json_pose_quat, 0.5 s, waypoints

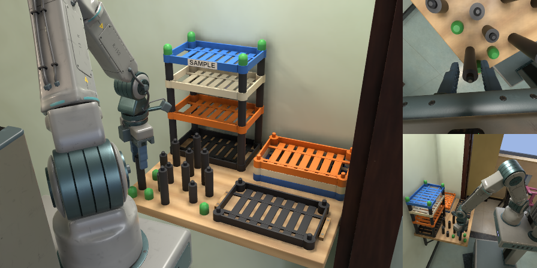R 434 146 850, -1 0 -100, -59 -81 0, 35. Base. Camera -438 -396 1473, 81 33 -47, 37 -93 -3
{"arm": {"position": [0.434, 0.146, 0.850], "rotation": [0.001, -0.951, 0.311, 0.004], "gripper": 0.035}, "base": [0.000, 0.000, 0.000]}

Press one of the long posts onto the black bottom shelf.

{"arm": {"position": [0.433, 0.146, 0.842], "rotation": [0.000, -0.951, 0.310, 0.003], "gripper": 0.000}}
